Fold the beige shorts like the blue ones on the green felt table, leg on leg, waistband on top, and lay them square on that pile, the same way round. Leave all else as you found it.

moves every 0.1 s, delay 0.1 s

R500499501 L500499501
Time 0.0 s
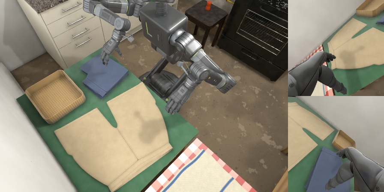C558 R449721463500600500423500436096t515488623i521606624m504606625r487607622l472604602e414676537 L537720384500600500577500563096t515512623i521394624m504394625r487393622l472396602e611722419

B501503500
B505510500
B511520500
B516530500
B520539500
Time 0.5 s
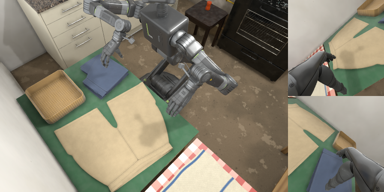C558 R451721455500600500423500436096t515488623i521606624m504606625r487607622l472604602e416676528 L539719376500600500577500563096t515512623i521394624m504394625r487393622l472396602e613722411

B524547500
B528552500
L500499500 B530556499
B530557499
B530558500
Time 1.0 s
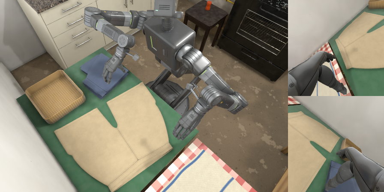C558 R457721422500600500423500436096t515488623i521606624m504606625r487607622l472604602e423676497 L545720344500600500578500563096t515512623i521394624m504394625r487393622l472396602e619722379

B529556500
B528554500
B526549500
B522542500
B518534499
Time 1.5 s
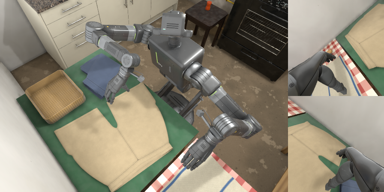C558 R464721391500600501423501436096t515488623i521606624m504606625r487607622l472604602e429676467 L552720312500600501577500563096t515512623i521394624m504394625r487393622l472396602e625722348

B513525499
B508515500
hold
hold
hold
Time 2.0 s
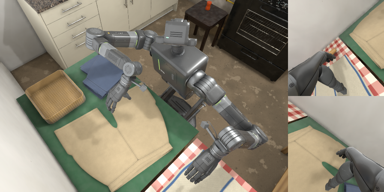C558 R465721384500600500423500437096t515488623i521606624m504606625r487607622l472604602e431676459 L553719305500600500578500563096t515512623i521394624m504394625r487393622l472396602e627722339

hold
hold
hold
hold
hold
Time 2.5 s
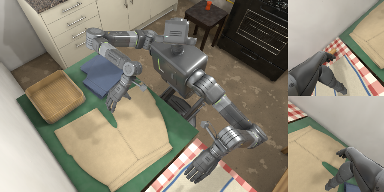C558 R466721383500600501423500437096t515488623i521606624m504606625r487607622l472604602e431676458 L553720305500600500578500563096t515512623i521394624m504394625r487393622l472396602e627722340

hold
R500499502
R500499501
L500499501
L499500501
L498501500501500501500
L497502499502499502500e497505499
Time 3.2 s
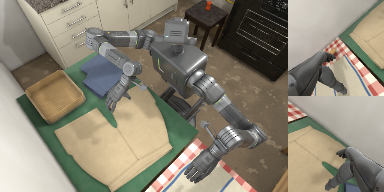C558 R465721383500600500423500437096t515488623i521606624m504606625r487607622l472604602e431676458 L553720305499600501578500563096t515512623i521394624m504394625r487393622l472396602e627722340

L495504498503499502500e495507498
L493505497503499503500e494508498
L491507497503499503500e494507498
L489509496504499503500e493508497
L486510496505499504500e492510497
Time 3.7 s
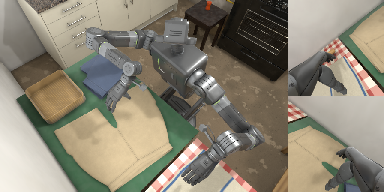C558 R465721383500600500423500437096t515488623i521606624m504606625r487607622l472604602e431676458 L549723303495600507577499564096t515512623i521394624m504394625r487393622l472396602e624726338

L484510496505499505500e489511496
L481511496506499505500e487512495
L478513496506499504500e485512494
L474513497506500504500e483511493
L471513498506500504500e481511492
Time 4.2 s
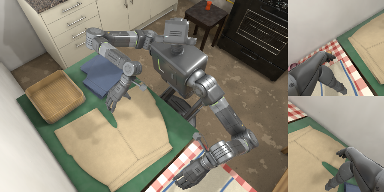C558 R465721383500600500423500437096t515488623i521606624m504606625r487607622l472604602e431676458 L538730300487598518576498565096t515512623i521394624m504394625r487393622l472396602e617731335

L469512499506501504500e479510492
L465511500505501504500e477509491
L462510502504502503500e475506490
L460510503504502502500e474504490
L459507505504502502500e472501489
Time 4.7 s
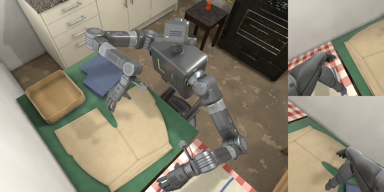C558 R465721383500600500423500437096t515488623i521606624m504606625r487607622l472604602e431676458 L517738300483594529578495563096t515512623i521394624m504394625r487393622l472396602e604734330

L458506506502503501500e472499489
L458505507501503500500e472495489
L458503508500503500500e472492489
L460502509499503499500e472490490
L461501509498503498500e472487490
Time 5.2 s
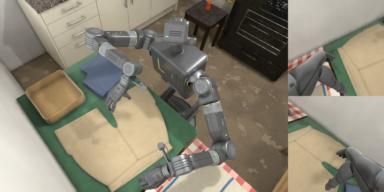C558 R465721383500600500423500437096t515488623i521606624m504606625r487607622l472604602e431676458 L497741303484593532581493558096t515512623i521394624m504394625r487393622l472396602e588731324

L463498509496502498500e474483491
L466498508495502498500e475482492
L469496506494502498500e476481493
L472496504494501497500e477480494
L475495502493500497500e479478495
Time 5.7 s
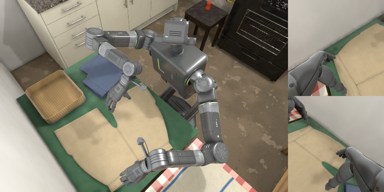C558 R465721383500600500423500437096t515488623i521606624m504606625r487607622l472604602e431676458 L478740307491596526583494555096t515512623i521394624m504394625r487393622l472396602e574721319

L479494501493500497500e482478497
L482493500493500497500e484479498
L485492498492500497500e486479498
L487493497492499498500e488481499
L489492496493499498500e490482500
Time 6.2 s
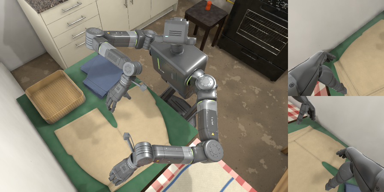C558 R465721383500600500423500437096t515488623i521606624m504606625r487607622l472604602e431676458 L468738305497599512583496556096t515512623i521394624m504394625r487393622l472396602e566710318

L492492495494499498500e491483500
L494493496494499498500e493486500
L495494497495499499500e494489501
L497494497496499499500e496491501
L498495498e497493501
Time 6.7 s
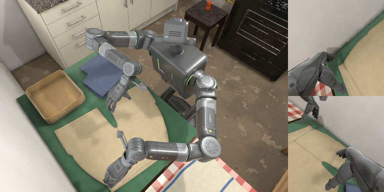C558 R465721383500600500423500437096t515488623i521606624m504606625r487607622l472604602e431676458 L464735302500600502582499558096t515512623i521394624m504394625r487393622l472396602e562702318

L499497500498500500500
hold
hold
hold
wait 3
L500497502
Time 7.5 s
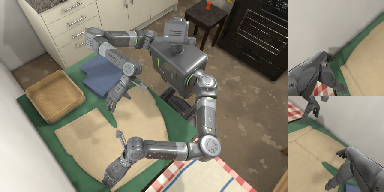C558 R465721383500600500423500437096t515488623i521606624m504606625r487607622l472604602e431676458 L464734301500600500582500558096t515512623i521394624m504394625r487393622l472396602e562701318

hold
hold
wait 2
R501500501500500499500 L501499502
R503502501500501496500
R505504500500502492500e499502501
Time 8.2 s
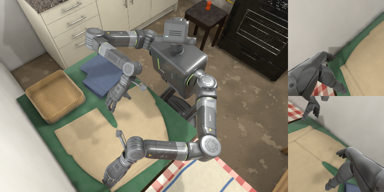C558 R466721383503600500422502437096t515488623i521606624m504606625r487607622l472604602e431676458 L464734301500600500582500558096t515512623i521394624m504394625r487393622l472396602e562701318

R506506499500504488500e498502503
R508507498500505484500e497504504 L500498501
R511506497500507481500e497506503
R514505495500509477500e496507504
R515504493499510474500e496507505
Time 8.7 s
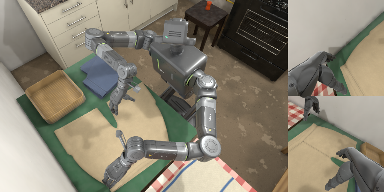C558 R472725381534594499421528446096t515488623i521606624m504606625r487607622l472604602e430678460 L464734301500600500582500558096t515512623i521394624m504394625r487393622l472396602e562701318

R515502491499513470500e495508507
R514496488499516467500e495509507
R513490484498519464500e494511509
R509484481498522461500e494512509
R502477476498525458500e494512510
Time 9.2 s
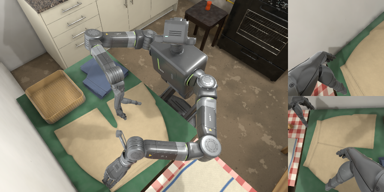C558 R481721372580556478439573468096t515488623i521606624m504606625r487607622l472604602e427683464 L464734301500600500582500558096t515512623i521394624m504394625r487393622l472396602e562701318

R491470471498528456500e495511509
R478466468498531454500e495512509
R463464467498533452500e495513510
R445463466498536450500e495514510
R428467470499538450500e495515511
